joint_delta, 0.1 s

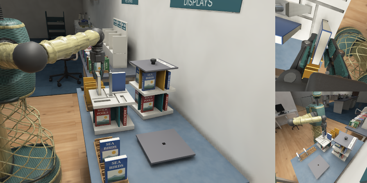R joints 127 73 63 127 -77 -91 146, 552 -359 311, 0 0 -100, -100 9 0, 30. Torso joints 604. Base. Camera 275 -1562 725, 38 84 -39, 92 -40 4

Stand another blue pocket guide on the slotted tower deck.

B500500500
